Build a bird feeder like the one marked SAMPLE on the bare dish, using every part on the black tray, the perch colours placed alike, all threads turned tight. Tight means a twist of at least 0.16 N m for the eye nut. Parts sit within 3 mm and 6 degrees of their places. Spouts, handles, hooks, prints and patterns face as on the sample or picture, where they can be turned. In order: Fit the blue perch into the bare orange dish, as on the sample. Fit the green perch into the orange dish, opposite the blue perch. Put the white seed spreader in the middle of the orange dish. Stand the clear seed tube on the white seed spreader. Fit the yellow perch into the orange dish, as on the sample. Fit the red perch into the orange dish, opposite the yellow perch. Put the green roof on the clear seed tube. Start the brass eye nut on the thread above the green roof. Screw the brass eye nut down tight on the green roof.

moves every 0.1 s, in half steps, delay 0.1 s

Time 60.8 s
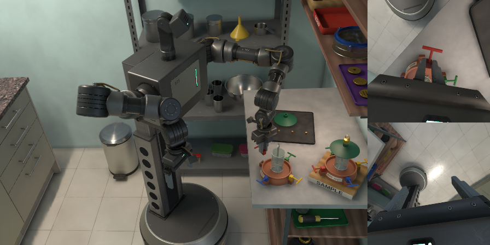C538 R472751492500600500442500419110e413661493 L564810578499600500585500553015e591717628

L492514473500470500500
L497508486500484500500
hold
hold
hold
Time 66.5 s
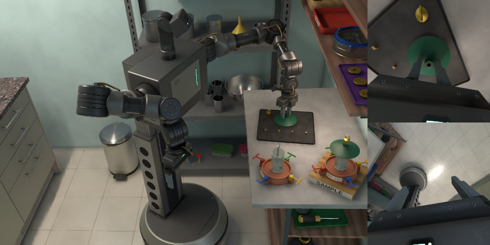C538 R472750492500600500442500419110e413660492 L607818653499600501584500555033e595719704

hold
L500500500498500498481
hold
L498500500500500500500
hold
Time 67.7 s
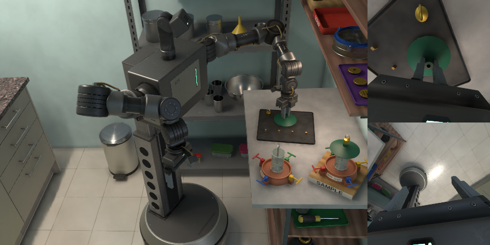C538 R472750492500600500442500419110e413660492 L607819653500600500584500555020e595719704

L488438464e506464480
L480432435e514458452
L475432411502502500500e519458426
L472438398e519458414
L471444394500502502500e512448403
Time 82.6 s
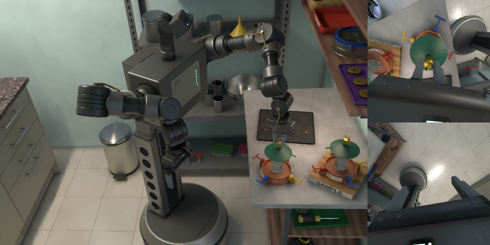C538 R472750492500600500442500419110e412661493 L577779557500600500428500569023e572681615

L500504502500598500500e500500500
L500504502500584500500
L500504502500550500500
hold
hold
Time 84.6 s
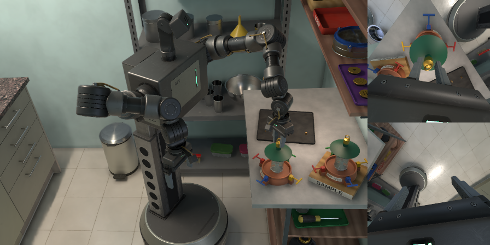C538 R472750492500600500442500419110e412661493 L577780557500600500441500581032e574684615

L500500500500392500500
L500500500500392500500
L500500500500392500500
L502500500500394500500e506514501
L500500502500392500500e502504500
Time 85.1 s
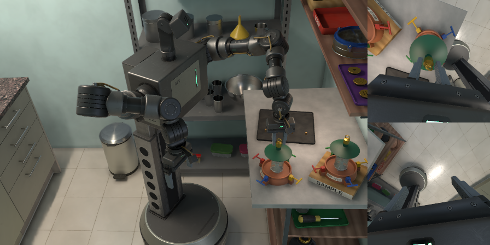C538 R472750492500600500442500419110e412661493 L577780557500600500400500495032e578691616

L500498500500392500500e498496498
L500500500500392500500e500500500
L500500500500392500500e500502500
L500500502500392500500e502504500
L500500502500392500500e500498500
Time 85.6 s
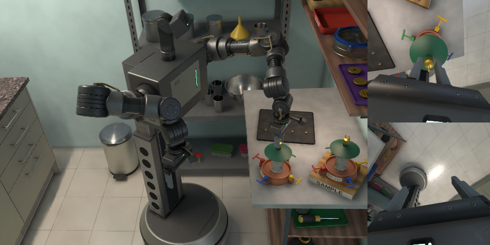C538 R472750492500600500442500419110e412661493 L577780557500600500451500413032e578692616

L500500500500392500500
L500500500500394500500e498498498
L500500502500392500500e498494498
L498498502500392500500e498494498
L498500500500392500500
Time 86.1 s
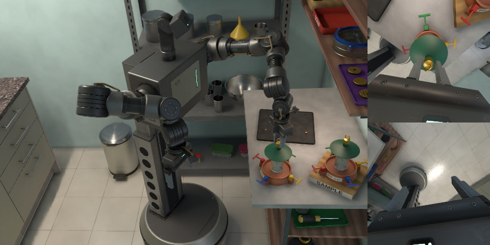C538 R472750492500600500442500419110e412661493 L577780557500600500547500412032e578691617

L500500500500392500500e500502498
L500500502500390500500e495492497
L500500502500392500500e498496498
L498500500500396500500e502506500
L500500500500402500500e500502500
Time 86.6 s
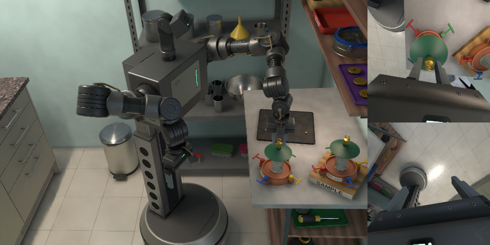C538 R472750492500600500442500419110e412661493 L577780558500600500600500493032e578691617

L500500500500422500500
L500500500500460500500
L500500502500490500500
hold
L500498500500500500468
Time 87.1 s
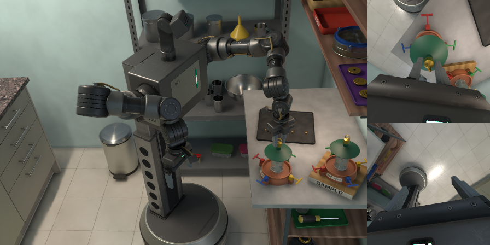C538 R472750492500600500442500419110e412661493 L577780558500600500589500546032e579692616

hold
L500500500
hold
hold
hold
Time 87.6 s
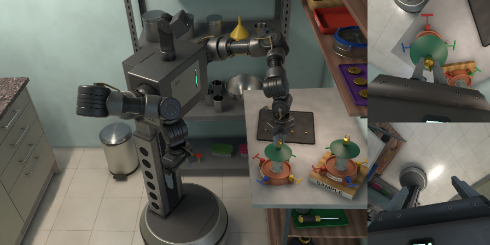C538 R472750492500600500442500419110e412661493 L577780558500600500589500546023e579692616

L500500502500514500500
L500500502500546500500
L500500502500578500500
L500500502500596500500e489476496
L500500500500604500500
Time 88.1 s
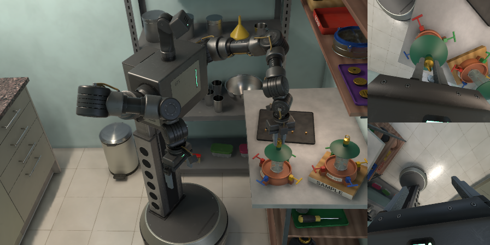C538 R472750492500600500442500419110e412661493 L577780558500600500600500507023e578691617

L500502500500608500500
L500502500500608500500e482474494
L500502500500608500500
L500502500502608500500
L500502500502608500500e489488496
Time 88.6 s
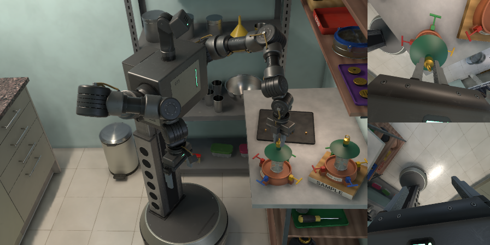C538 R472750492500600500442500419110e413661493 L577780557500600500560500420023e574684616

L500502500500608500500
L500502500500608500500e498500498
L500502500502608500500e504508501
L500502500502608500500
L498502500502606500500e500500498
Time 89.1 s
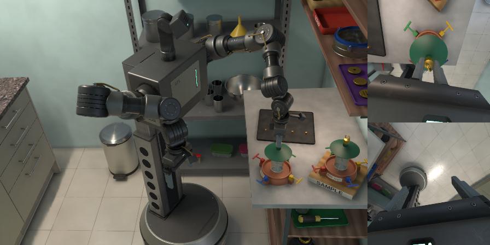C538 R472750492500600500442500419110e412661493 L577780557500600500464500407023e573682615

L498502500502606500500e502504500
L500502500502610500500
L500502500502610500500e497502496
L500502500502608500500e504508499
L500502500502608500500
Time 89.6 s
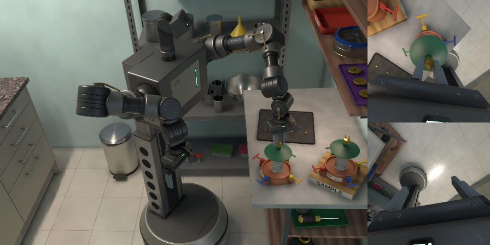C538 R472750492500600500442500419110e413661493 L577780557500600500402500481023e572682615

L500502500500606500500e498500498
L500502500500608500500e500502502
L500502502500608500500e502502502
L500502502500606500500e502502500
L500502502500604500500e500500500
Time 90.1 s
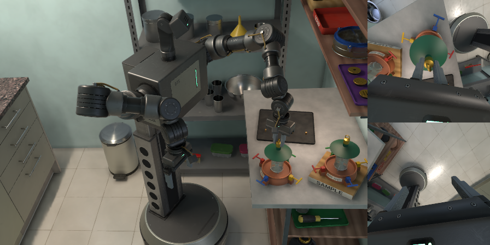C538 R472750492500600500442500419110e412661493 L577780557500600500431500572023e572682615

L500502502500596500500e502504502
L500502502500576500500
L500502500500540500500
hold
L500502500500502500500
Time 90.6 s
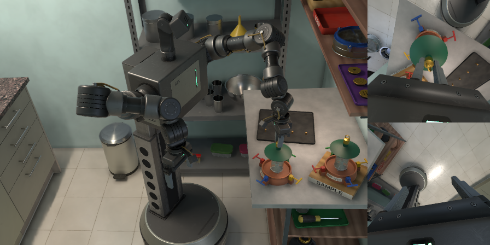C538 R472750492500600500442500419110e412661493 L577780557500600500488500599023e572682615

hold
hold
L500502502500498500510
L500502502500498500509
hold
L500500500
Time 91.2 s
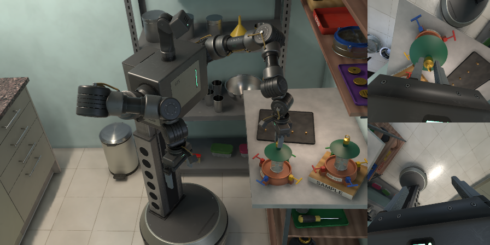C538 R472750492500600500442500419110e412661493 L576780558500600500489500599033e572682615

L500498500500486500500
L500498500500454500500
L500500500500422500500
L500500500500404500500
L500500500500396500500
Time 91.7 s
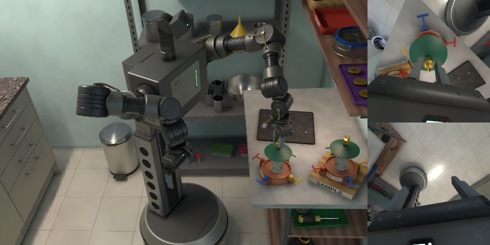C538 R472750492500600500442500419110e412661493 L576780558500600500458500591032e574684615

L502500500500392498500
L500500500500392498500
L500500500500390500500
L500500500500394500500
L500500500500394500500e504508499
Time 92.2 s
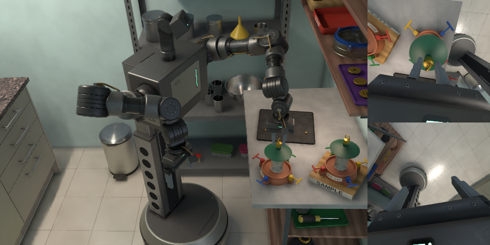C538 R472750492500600500442500419110e412661493 L577780557500600500401500514032e578690616

L500500500500394500500e500500500
L500500500500392500500e500498500
L500500500500394500500e502504502
L500498502500392500500e500500500
L500500502500392500500e498496500
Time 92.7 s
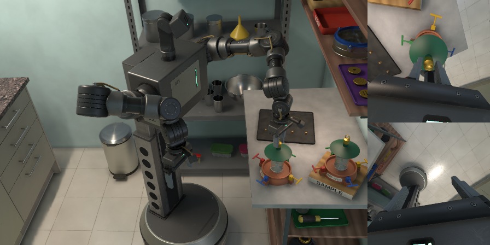C538 R472750492500600500442500419110e413661493 L577780557500600500434500424032e578692616

L500500500500392500500e500498500
L500500500500392500500e500500498
L500500502500392500500e502504500
L500500502500392500500e500500500
L500500500500392500500
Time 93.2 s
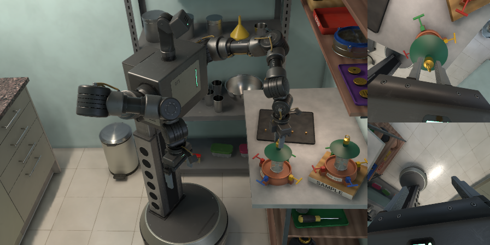C538 R472750492500600500442500419110e413661493 L577780558500600500530500404032e579692617

L500498500500394500500e498498498
L500500502500394500500e498494498
L498500502500392500500e498494498
L498500500500392500500
L500500500500394500500e498498498
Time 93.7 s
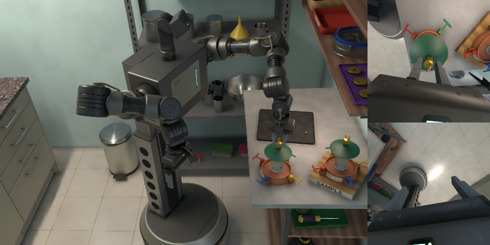C538 R472750492500600500442500419110e413661493 L577780558500600500596500473032e579692617

L500500500500404500500
L498498502500424500500e500500500
L500500502500460500500
hold
L500500500
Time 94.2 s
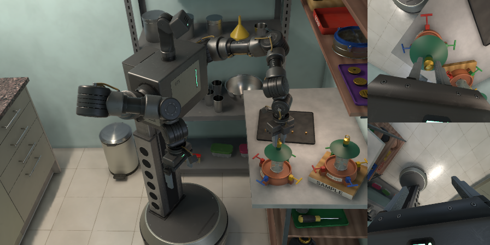C538 R472750492500600500442500419110e412661493 L577780558500600500589500546032e579692617

L500500500500502500468
hold
hold
hold
hold
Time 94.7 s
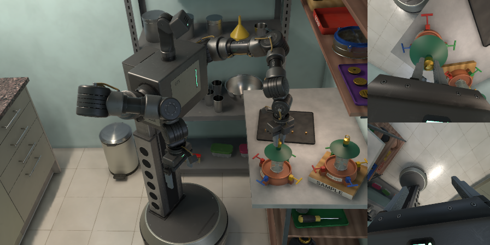C538 R472750492500600500442500419110e412661493 L577780558500600500589500546023e579692616

hold
L500500500500512500500
L500500500500546500500
L500500500500578500500
L500500500500596500500e487474499
L500500500500604500500
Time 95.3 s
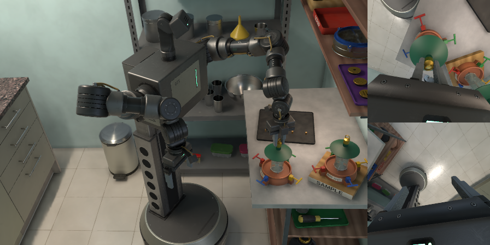C538 R472750492500600500442500419110e412661493 L577780558500600500599500516023e578691616

L500500500500606500500
L500500500500606500500
L500500500500608500500e482474494
L500500500500608500500
L500500500502608500500e491490496
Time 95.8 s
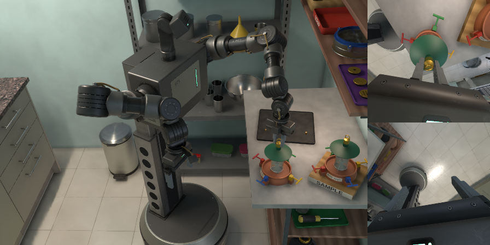C538 R472750492500600500442500419110e412661493 L577780558500600500567500426023e574684615

L500500500502608500500
L500500500500606500500e495496497
L500500500500608500500e502502500
L500500500500606500500e504506499
L500500500500606500500e500502498
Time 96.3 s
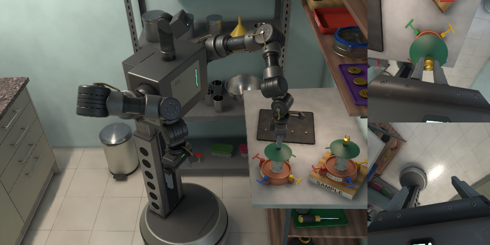C538 R472750492500600500442500419110e412661493 L577780557500600500473500404023e573682615

L500500500500608500500e500502498
L498500500500608500500e498498498
L498500500500608500500e498498498
L498500500500608500500e500502498
L498500500500608500500e500502498
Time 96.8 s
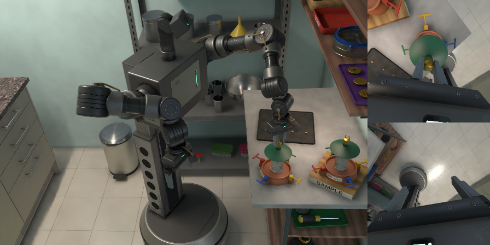C538 R472750492500600500442500419110e412661493 L577780557500600500404500471023e573682615

L498500500500608500500e500502498
L498500500500606500500e500500500
L498500500500610500500e498498498
L498500500500608500500e500500500
L498500502500604500500
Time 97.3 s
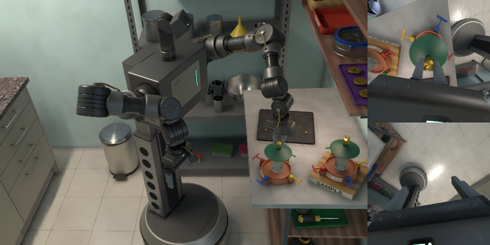C538 R472750492500600500442500419110e412661493 L577780557500600500424500565023e572682615

L498500502500596500500e500500500
L498500502500576500500
L500500500500542500500
hold
hold
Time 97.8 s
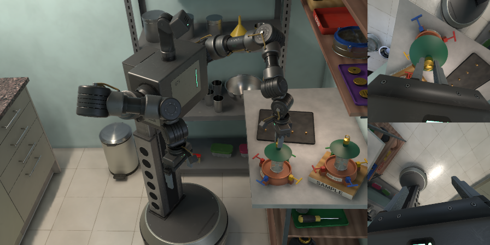C538 R472750492500600500442500419110e412661493 L577780557500600500488500599023e572681614

hold
L500500500500498500510
L500500500500500500509
hold
hold
L500500502500486500500
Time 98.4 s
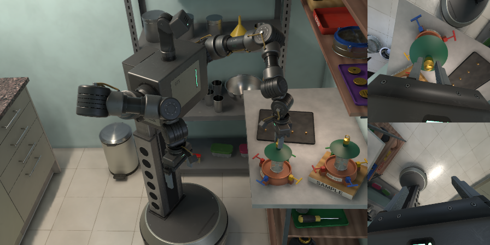C538 R472750492500600500442500419110e412661493 L576780557500600500489500599032e572681614

L500498502500452500500
L500498500500422500500
L500498500500404498500
L500498500500396498500
L500496500500392500500
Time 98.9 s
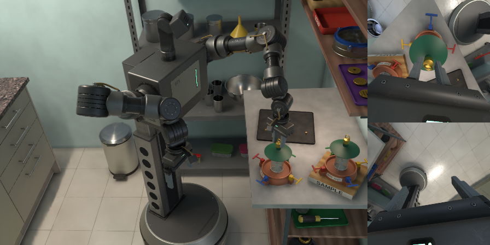C538 R472750492500600500442500419110e412661493 L576780558500600500434500575032e574684615

L500496500500390500500
L500498500500392500500
L500498500500394500500
L502498500500392500500e505508503
L500498502500392500500
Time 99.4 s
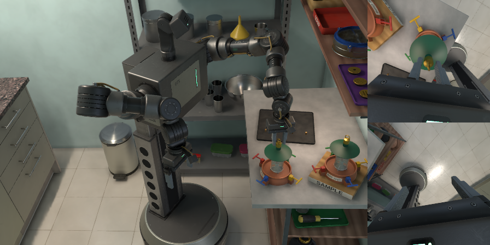C538 R472750492500600500442500419110e412661493 L577779557500600500401500484032e578691616

L500496500500394498500e500498502
L500498500500392500500e500498500
L500496502500392500500e498494500
L500498502500392500500e498494500
L500496500500392500500e498496500
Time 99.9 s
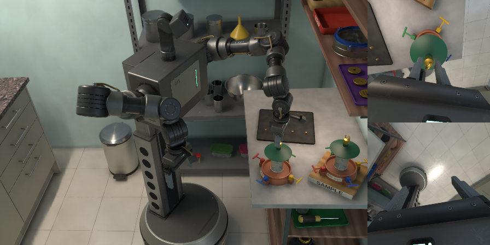C538 R472751492500600500442500419110e412661493 L577779558500600500460500408032e578691617

L498498500500392500500e500498500
L500498502500392500500e500500500
L500498502500392500500e498494500
L500496500500392500500
L498496500500392500497e500500500
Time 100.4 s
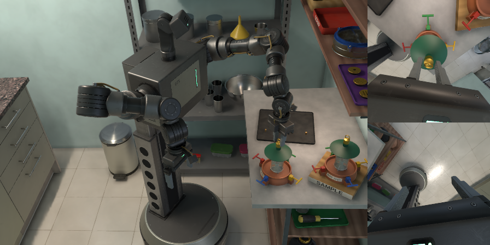C538 R472750492500600500442500419110e412661493 L577778558500600500556500417032e578690617

L498498502500392500500e498494500
L500496500500392500500e498496500
L500498500500392500494e500500500
L500498500500396500487e498496498
L500498500500404500500e498494500
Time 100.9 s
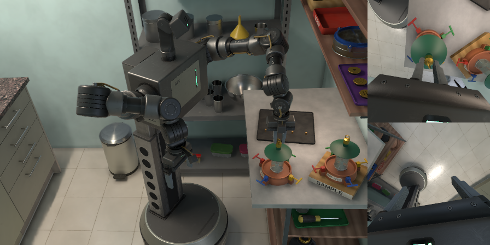C538 R472750492500600500442500419110e412661493 L577777558500600500600500503017e578690617

L498498500500424500500
L498498500500460500500
hold
hold
L500500502500500500484
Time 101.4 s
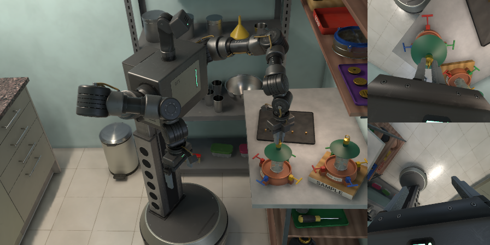C538 R472750492500600500442500419110e412661493 L576777558500600500589500546016e578690617

hold
hold
hold
L500500500500514500500
L500500500500544500500
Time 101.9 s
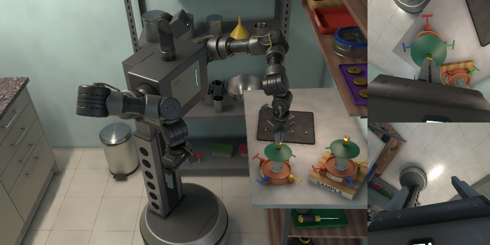C538 R472750492500600500442500419110e412661493 L577777558500600500589500545003e578690617

L500500500500574500500
L500500500500592500500e487476499
L500500500500598500500
L500500500500602500500
L500500500500604500500
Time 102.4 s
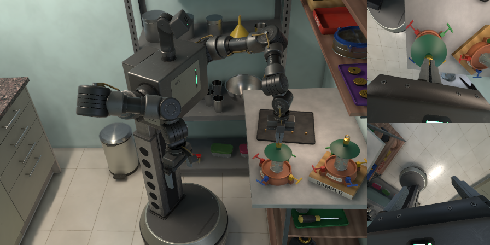C538 R472750492500600500442500419110e412661493 L577777558500600500596500471003e576686617

L500500500500602500500e483474495
L500500500500602500500
L500500500500602500500
L500500500500602500500e493492497
L500500500500602500500e500502500
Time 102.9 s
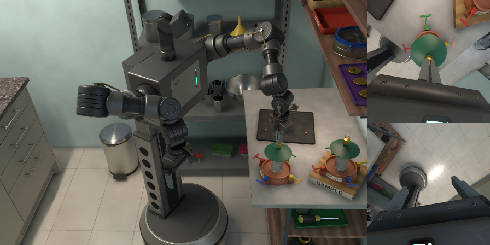C538 R472750492500600500442500419110e413661493 L577777558500600500532500405003e572680615

L498502500500602500500
L498502500500602500500e502504498
L498504500500604500500e506508499
L500506500500604500500e504506499
L500508500500600500500e504508499
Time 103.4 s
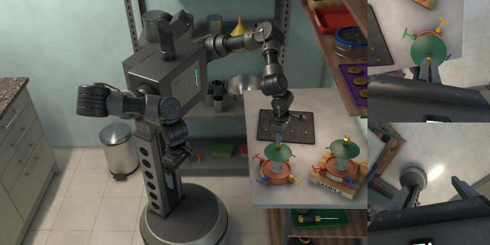C538 R472750492500600500442500419110e412661493 L577777557500600500441500419003e572680615

L500508500500588500500e500504498
L500510500500576500500e502506500
L500512500500564500500e504508499
L500512500500552500500
L500512500500542500500
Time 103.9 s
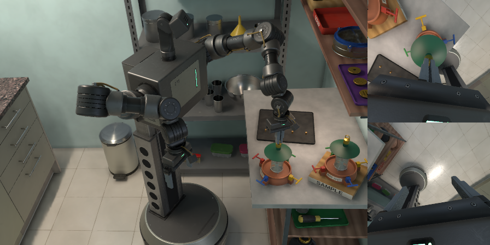C538 R472750492500600500442500419110e412661493 L577777557500600500402500479003e572680615

L500512500500534500500e506510499
L500512500500528500500e511516502
L500512502500520502500
hold
L500512502500504500500
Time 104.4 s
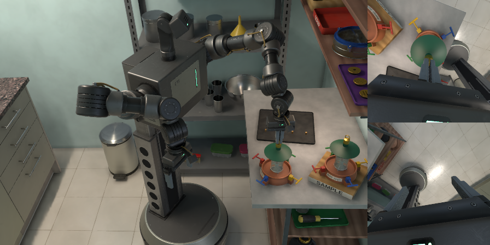C538 R472750492500600500442500419110e412661493 L576777557500600500400500504003e572681615

hold
hold
L502500500500500500500
hold
hold
hold
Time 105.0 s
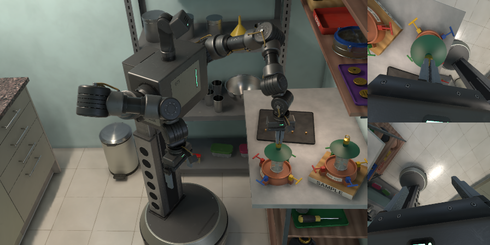C538 R472750492500600500442500419110e412661493 L577777557500600500400500505003e572680615

hold
L500500500500500500529
hold
hold
hold
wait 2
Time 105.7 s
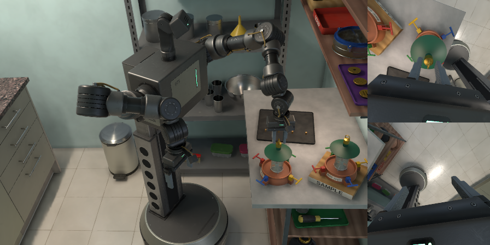C538 R472750492500600500442500419110e412661493 L577777557500600500400500505032e572681615

L500494502
L500480502
L498462502
L497448505
L491446516500502500523
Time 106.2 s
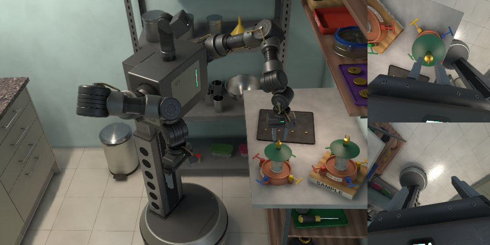C538 R472750492500600500442500419110e412661493 L577771558500600500400500505032e571678616

L487454535
L481466553500500500540
L475478567500498500528
L474490573500500502515
L475500575
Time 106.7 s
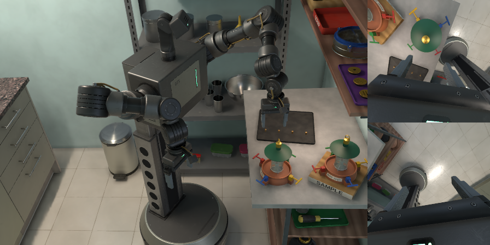C538 R472750492500600500442500419110e412661493 L572762570501600499400501505080e573669628

L477506566
L482510551502500500500
L490508529e503494516
L496504511
hold
